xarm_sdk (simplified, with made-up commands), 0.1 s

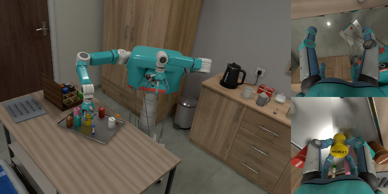R 511 -398 64, 0 0 -100, -14 -99 0, 40, tips 0 -27 124, 26 0 124, 0 26 124, -27 0 124. L 418 31 308, 0 0 -100, 0 -100 0, 126, tips 0 73 123, 73 0 123, 0 -73 123, -73 0 123. Base. Camera 1819 7 1071, -86 -3 -51, -10 99 12
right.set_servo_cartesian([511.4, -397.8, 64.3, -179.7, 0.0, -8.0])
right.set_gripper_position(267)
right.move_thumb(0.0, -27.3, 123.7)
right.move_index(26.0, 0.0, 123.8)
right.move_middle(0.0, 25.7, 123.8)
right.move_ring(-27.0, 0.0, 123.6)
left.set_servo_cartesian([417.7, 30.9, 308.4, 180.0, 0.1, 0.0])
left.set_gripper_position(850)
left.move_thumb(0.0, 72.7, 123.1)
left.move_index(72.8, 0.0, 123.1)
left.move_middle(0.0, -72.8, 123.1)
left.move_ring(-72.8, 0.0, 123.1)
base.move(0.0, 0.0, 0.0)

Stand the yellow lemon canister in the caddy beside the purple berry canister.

right.set_servo_cartesian([512.0, -397.9, 74.2, -179.7, 0.0, -8.0])
right.set_gripper_position(153)
right.move_thumb(0.0, -13.7, 117.7)
right.move_index(5.9, 0.0, 114.8)
right.move_middle(0.0, 5.7, 114.8)
right.move_ring(-7.0, 0.0, 115.1)
left.set_servo_cartesian([417.8, 30.9, 308.3, 180.0, 0.1, 0.0])
base.move(0.3, 0.0, 0.0)
